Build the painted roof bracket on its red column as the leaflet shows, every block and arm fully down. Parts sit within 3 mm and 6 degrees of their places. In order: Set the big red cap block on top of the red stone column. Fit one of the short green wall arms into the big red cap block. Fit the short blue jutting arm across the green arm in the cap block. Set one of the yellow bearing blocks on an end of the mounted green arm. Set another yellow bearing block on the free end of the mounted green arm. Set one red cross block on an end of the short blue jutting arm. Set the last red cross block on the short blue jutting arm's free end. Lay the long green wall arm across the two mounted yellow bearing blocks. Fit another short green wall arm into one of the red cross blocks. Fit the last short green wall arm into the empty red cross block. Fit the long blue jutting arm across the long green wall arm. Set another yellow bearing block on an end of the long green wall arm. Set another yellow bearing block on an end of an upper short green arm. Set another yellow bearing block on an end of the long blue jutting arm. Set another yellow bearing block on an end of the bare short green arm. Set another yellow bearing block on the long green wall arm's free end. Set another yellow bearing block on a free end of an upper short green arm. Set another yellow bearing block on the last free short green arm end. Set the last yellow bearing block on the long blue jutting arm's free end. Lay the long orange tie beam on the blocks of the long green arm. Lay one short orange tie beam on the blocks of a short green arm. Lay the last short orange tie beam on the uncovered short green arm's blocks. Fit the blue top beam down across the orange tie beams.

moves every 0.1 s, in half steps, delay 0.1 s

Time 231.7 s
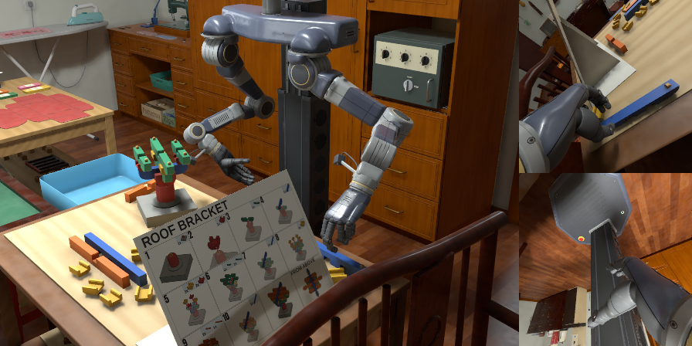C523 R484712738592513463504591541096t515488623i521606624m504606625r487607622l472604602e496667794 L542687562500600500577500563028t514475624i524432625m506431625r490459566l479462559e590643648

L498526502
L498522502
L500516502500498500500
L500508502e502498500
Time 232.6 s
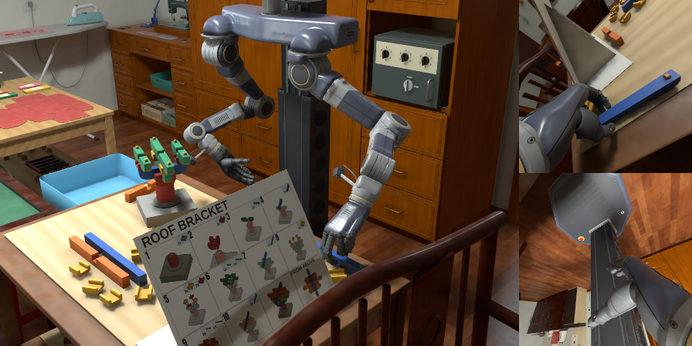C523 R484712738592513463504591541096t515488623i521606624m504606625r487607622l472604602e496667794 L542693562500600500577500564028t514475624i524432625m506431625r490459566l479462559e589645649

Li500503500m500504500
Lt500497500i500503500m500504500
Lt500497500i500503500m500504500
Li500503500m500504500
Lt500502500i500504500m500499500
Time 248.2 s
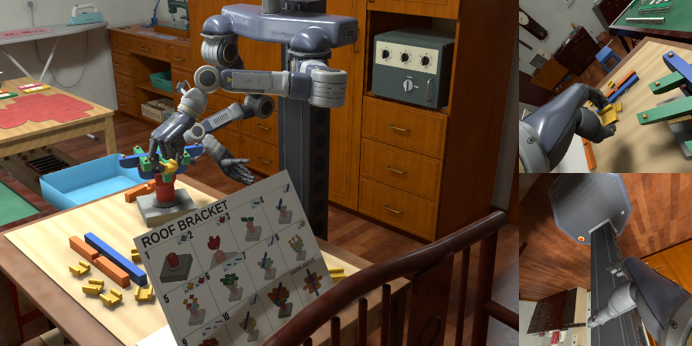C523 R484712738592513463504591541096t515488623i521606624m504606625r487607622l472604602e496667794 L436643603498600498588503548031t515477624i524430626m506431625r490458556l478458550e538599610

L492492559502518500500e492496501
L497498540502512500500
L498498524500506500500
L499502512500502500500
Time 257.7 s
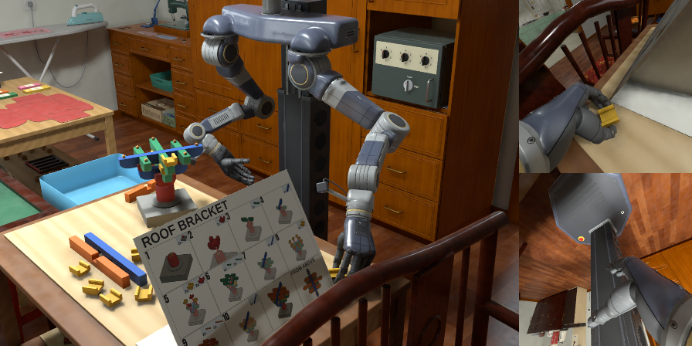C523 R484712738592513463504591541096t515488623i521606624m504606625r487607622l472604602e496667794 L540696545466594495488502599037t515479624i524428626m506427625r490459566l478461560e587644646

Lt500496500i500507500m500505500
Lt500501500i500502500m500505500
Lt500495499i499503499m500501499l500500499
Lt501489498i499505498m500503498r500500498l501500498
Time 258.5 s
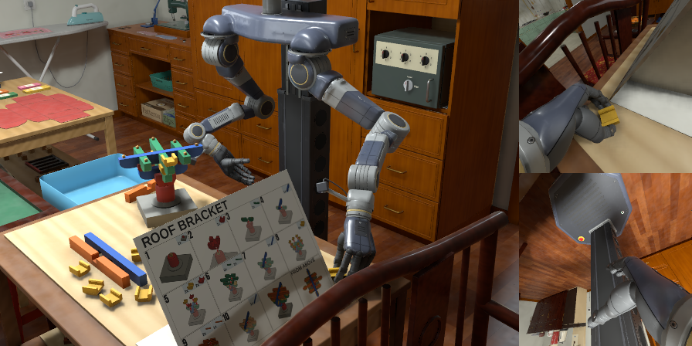C523 R484712738592513463504591541096t515488623i521606624m504606625r487607622l472604602e496667794 L540695545466594495489502599031t515478624i524432626m506431625r490459563l479461557e587644646

L500468502l500500498
L498448502t502485497r500500497l500500498
L498426502e516466493
L500412502r500499497l500499498e519456491
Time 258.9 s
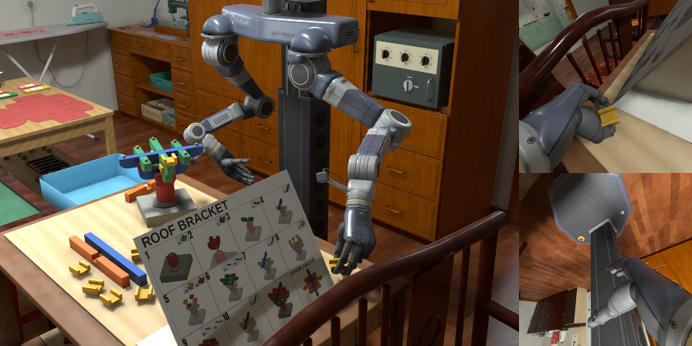C523 R484712738592513463504591541096t515488623i521606624m504606625r487607622l472604602e496667794 L540685545466594494488502599031t515478624i524432626m507431625r490460560l479461554e589640645

L500402502e517454491
L498400504e513454489
L498400504r500499498l500499498e511450487
L498400502e509450487
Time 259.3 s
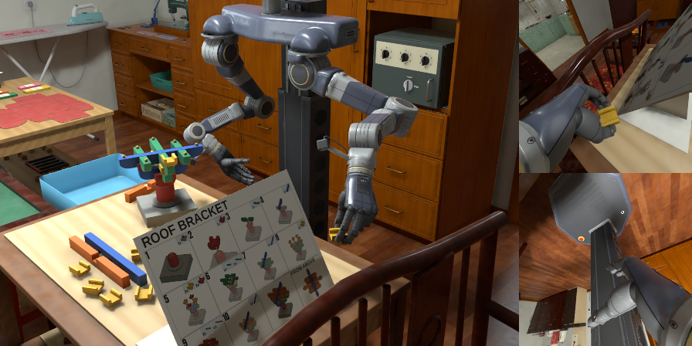C523 R484712738592513463504591541096t515488623i521606624m504606625r487607622l472604602e496667794 L540666545466594494488502599031t515478624i524432626m507431625r490459558l479460553e592632643

L494400506500502500500e505452486
L487400513500506500500r499499499l500499499e503450486
L474400524500510500500e505448492
L462400535500514500500e501450490
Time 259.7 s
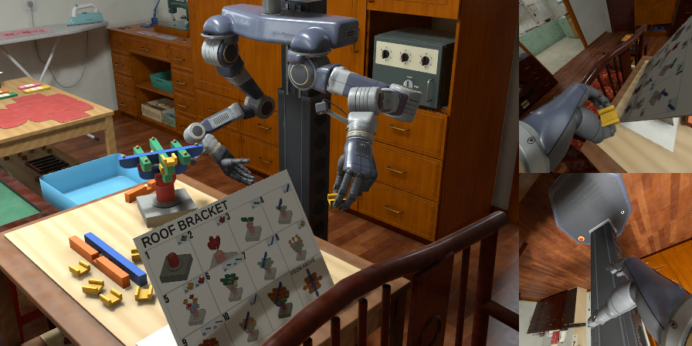C523 R484712738592513463504591541096t515488623i521606624m504606625r487607622l472604602e496667794 L537642548466594495492502600031t515478624i524432626m507431625r490458556l478458551e594618640

L449404546500520500500e497452488
L438412556500526500500e497458492
L425426569500530500500e491468487
L413446578500534500500e489478485
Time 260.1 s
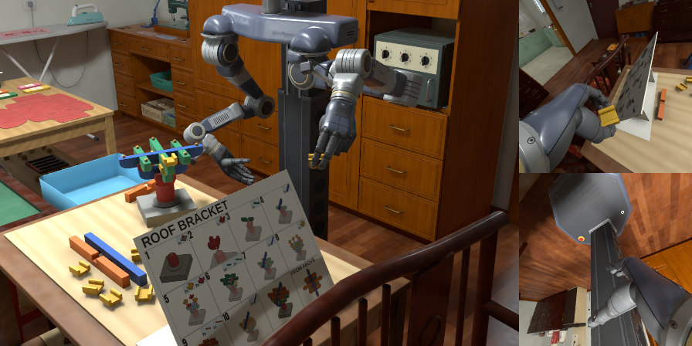C523 R484712738592513463504591541096t515488623i521606624m504606625r487607622l472604602e495667794 L524623560466594501510502599031t515478624i524432626m507431625r490457556l478458551e593609638

L404468585500538500500e487490483
L400484589502540500500e483498479
L398494591502540502500e478500473
L398500593500540502500e474500470
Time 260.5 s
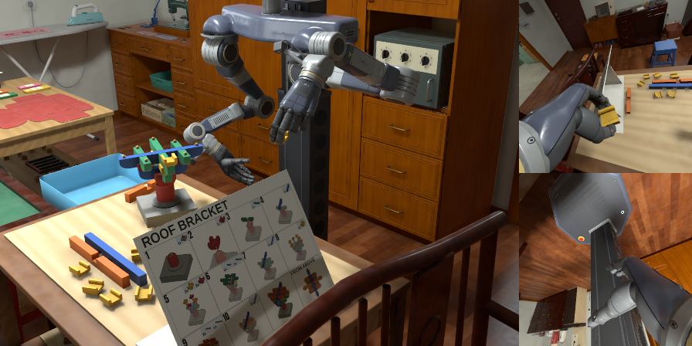C523 R484712738592513463504591541096t515488623i521606624m504606625r487607622l472604602e496667794 L502619579468594511539502592031t515478624i524432626m507431625r490457556l478458551e589607633

L396498593500540500500e461500463
L396498593500540500500e453498457
L396500591502540502500t503484496m499506498r500499500e445494456
L396500591502540502500e437490454
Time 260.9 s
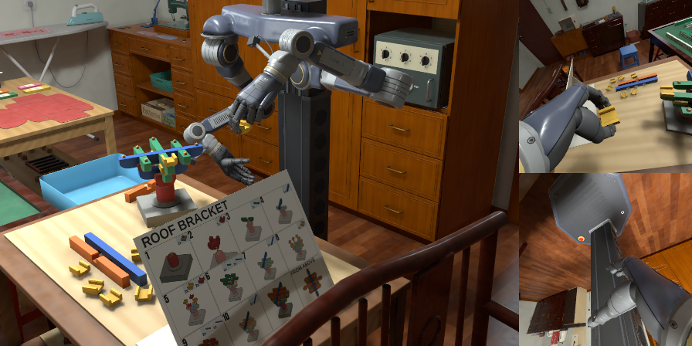C523 R484712738592513463504591541096t515488623i521606624m504606625r487607622l472604602e496667794 L480619599473594521565502576031t515478624i524432626m506431625r490457556l478458551e579607625

L398498591500540500500e427488453
L402498589500538500500e421490455
L409498582500534502500e423490463
L421498574500530502500e426488471
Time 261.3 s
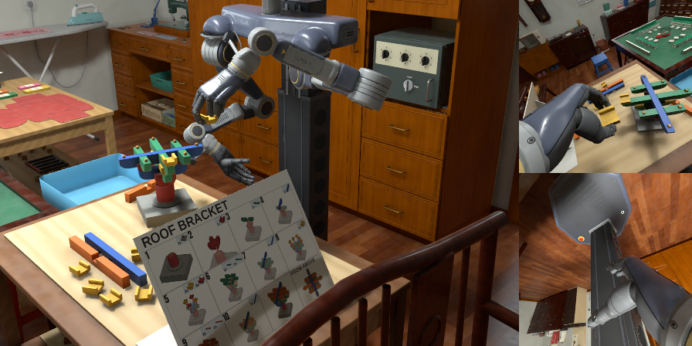C523 R484712738592513463504591541096t515488623i521606624m504606625r487607622l472604602e496667794 L458619618480594528584502555031t516478624i524432626m506431625r490457556l478458551e562604615

L434502563500526500500e430494477
L445512552500522500500e445500484
L459526539500516502500t501485497e457516489
L472540526500510502500e475528492
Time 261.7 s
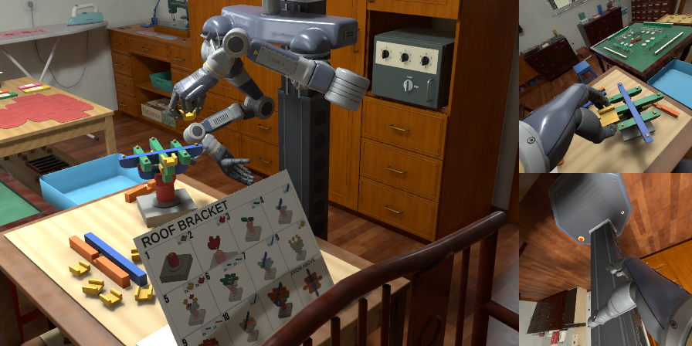C523 R484712738592513463504591541096t515488623i521606624m504606625r487607622l472604602e496667794 L446622630485594530592502540031t516478624i524432626m506431625r490457556l478458551e550604611

Re500498498 L485558517500506500500e492532497
Re502508496 L495570508e506538502
L500570502e510540503
L502560502500500502500e512538505
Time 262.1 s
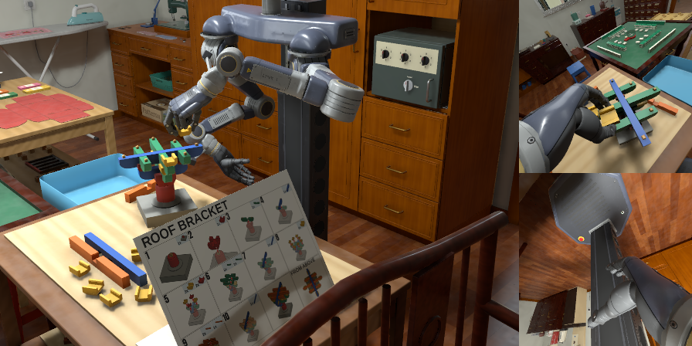C523 R484712738592513463504591541096t515488623i521606624m504606625r487607622l472604602e496667794 L443635632486594531593501537031t516478624i524432626m506431625r490457556l478458551e549610611

L502546502e510530505
L502530502e504518504
L500516504e502508500
hold
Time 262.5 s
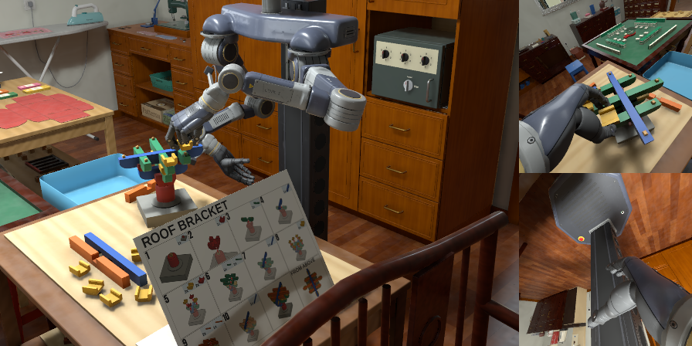C523 R484712738592513463504591541096t515488623i521606624m504606625r487607622l472604602e496667794 L444644632486594531593502537031t516478624i524432626m506431625r490457556l478458551e551616612

hold
Lt500484497
hold
hold
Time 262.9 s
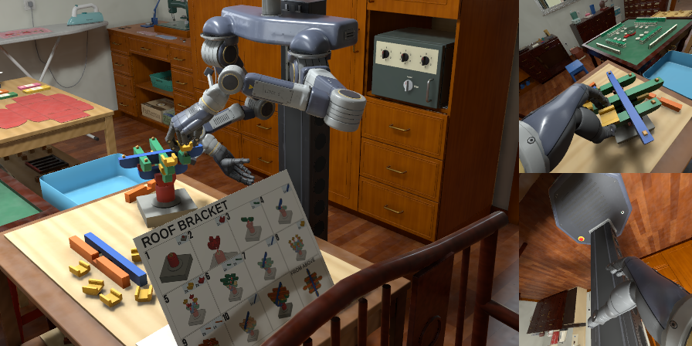C523 R484712738592513463504591541096t515488623i521606624m504606625r487607622l472604602e496668794 L444644632486594531593502537031t515478624i524432626m506431625r490457556l478458551e551616612

hold
L502500502
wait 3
L500500500500498498500
L498500500502496498500
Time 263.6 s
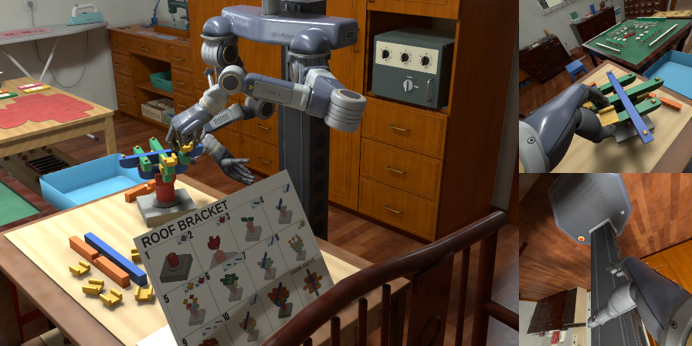C523 R484712738592513463504591541096t515488623i521606624m504606625r487607622l472604602e496668794 L444644632486594531593502537031t515478625i524432626m506431625r490457556l478458551e551616612

L498500500502496498500
L500502502
L500506502500498500500
L500510502
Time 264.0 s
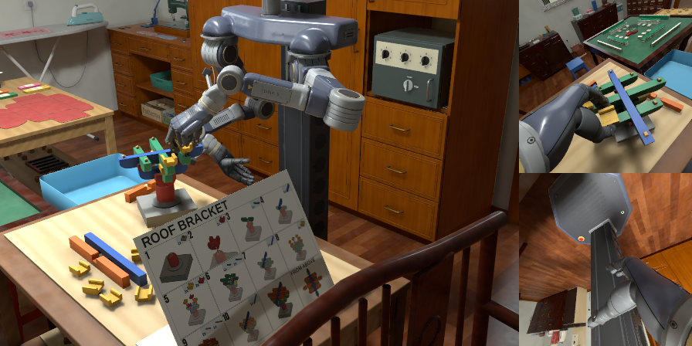C523 R484712738592513463504591541096t515488623i521606624m504606625r487607622l472604602e496668794 L443645631486594532592500539031t515478625i524432626m506431625r490457556l478458551e550616611

L502512502
L502510502
L500506502
L500504502
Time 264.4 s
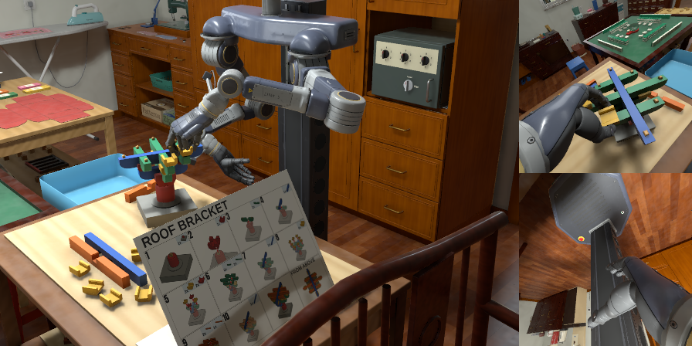C523 R484712738592513463504591541096t515488623i521606624m504606625r487607622l472604602e496668794 L443647631486594532592500540031t515478625i524432626m506431625r490457556l478458551e551618612

hold
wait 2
Lt501492498i499504499m500503499
Lt499500500i500501500m500501500
Lt500502500i500498500m500499500
